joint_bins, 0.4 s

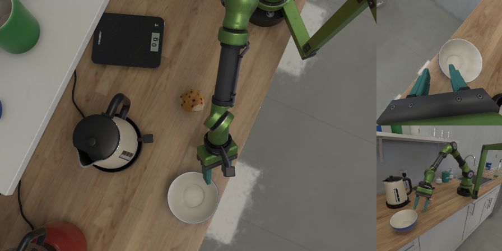R joints -25 38 29 93 -8 23 125, 360 457 110, 18 57 -80, 97 2 23, 47. Camera 429 404 1081, -5 -10 -99, -93 36 1

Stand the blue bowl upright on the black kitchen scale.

114 148 118 112 126 122 132 128
